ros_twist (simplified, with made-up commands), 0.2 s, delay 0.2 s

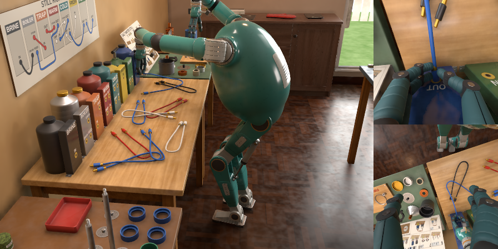R 325 -177 301, 1 0 -100, 0 100 0, 126, tips 0 -75 146, 12 74 147, -12 74 147. L 631 -36 71, 7 1 -100, -10 99 1, 6, tips 0 11 144, 12 -12 146, -12 -12 147. Base. Camera -459 1879 821, 34 -82 -45, -93 -37 -2

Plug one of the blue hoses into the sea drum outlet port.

right_twist: {linear: {x: 0.000, y: 0.000, z: 0.000}, angular: {x: 0.00, y: 0.00, z: 0.00}}
right_gripper: {position: 0.126}
right_thumb: {thumb_x: 0.000, thumb_y: 0.000, thumb_z: 0.000}
right_index: {index_x: 0.000, index_y: 0.000, index_z: 0.000}
right_middle: {middle_x: 0.000, middle_y: 0.000, middle_z: 0.000}
left_twist: {linear: {x: 0.000, y: 0.000, z: 0.000}, angular: {x: 0.00, y: 0.00, z: 0.00}}
left_gripper: {position: 0.000}
left_thumb: {thumb_x: 0.000, thumb_y: 0.000, thumb_z: 0.000}
left_index: {index_x: 0.000, index_y: 0.000, index_z: 0.000}
left_middle: {middle_x: 0.000, middle_y: -0.004, middle_z: 0.005}
cmd_vel: {linear: {x: 0.000, y: 0.000}, angular: {z: 0.00}}
